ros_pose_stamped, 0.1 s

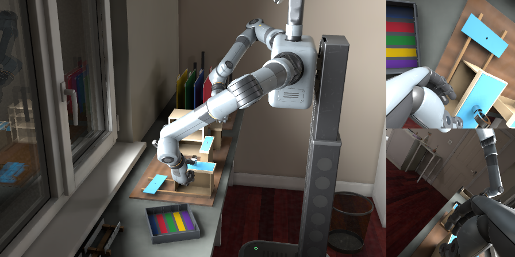R 330 -67 217, -5 25 -97, -17 95 26, 25, tips 17 26 124, 25 67 125, 6 67 125, -13 40 66. L 405 307 144, -41 -89 -22, -14 -18 97, 32, tips 17 -22 124, 26 -71 125, 6 -71 124, -13 -41 66. Base. Camera 99 1905 967, 17 -91 -37, -98 -18 1
right_pose: {position: {x: 0.3302, y: -0.0673, z: 0.2167}, orientation: {x: 0.087, y: -0.988, z: -0.130, w: 0.014}}
right_gripper: {position: 0.0246}
right_thumb: {thumb_x: 0.0169, thumb_y: 0.0260, thumb_z: 0.1236}
right_index: {index_x: 0.0254, index_y: 0.0674, index_z: 0.1247}
right_middle: {middle_x: 0.0056, middle_y: 0.0669, middle_z: 0.1247}
right_ring: {ring_x: -0.0131, ring_y: 0.0404, ring_z: 0.0663}
left_pose: {position: {x: 0.4049, y: 0.3070, z: 0.1441}, orientation: {x: 0.758, y: -0.190, z: -0.117, w: 0.613}}
left_gripper: {position: 0.0325}
left_thumb: {thumb_x: 0.0169, thumb_y: -0.0223, thumb_z: 0.1238}
left_index: {index_x: 0.0257, index_y: -0.0711, index_z: 0.1249}
left_middle: {middle_x: 0.0056, middle_y: -0.0715, middle_z: 0.1242}
left_ring: {ring_x: -0.0131, ring_y: -0.0406, ring_z: 0.0663}
base: {forward: 0.0000, left: 0.0000, turn_left: 0.000}

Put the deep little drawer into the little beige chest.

right_pose: {position: {x: 0.3302, y: -0.0670, z: 0.2167}, orientation: {x: 0.087, y: -0.988, z: -0.130, w: 0.014}}
right_gripper: {position: 0.0249}
right_thumb: {thumb_x: 0.0170, thumb_y: 0.0261, thumb_z: 0.1235}
right_index: {index_x: 0.0251, index_y: 0.0674, index_z: 0.1247}
right_middle: {middle_x: 0.0056, middle_y: 0.0674, middle_z: 0.1246}
right_ring: {ring_x: -0.0132, ring_y: 0.0404, ring_z: 0.0664}
left_pose: {position: {x: 0.3937, y: 0.3080, z: 0.1337}, orientation: {x: 0.736, y: -0.088, z: -0.059, w: 0.669}}
left_gripper: {position: 0.0326}
left_thumb: {thumb_x: 0.0169, thumb_y: -0.0225, thumb_z: 0.1234}
left_index: {index_x: 0.0257, index_y: -0.0710, index_z: 0.1250}
left_middle: {middle_x: 0.0056, middle_y: -0.0716, middle_z: 0.1240}
left_ring: {ring_x: -0.0133, ring_y: -0.0405, ring_z: 0.0657}
base: {forward: 0.0001, left: 0.0000, turn_left: 0.000}
